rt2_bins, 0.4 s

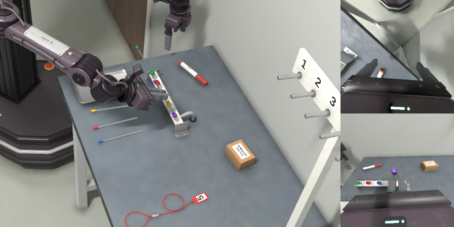R 743 -292 157, 54 72 -44, 80 -59 3, 5. L 610 68 64, 0 0 -100, 0 100 0, 110. Camera 1219 -1392 1409, -25 62 -74, 88 46 9

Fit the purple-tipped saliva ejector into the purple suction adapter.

0 136 128 115 133 132 120 255 128 128 128 128 128 128 0
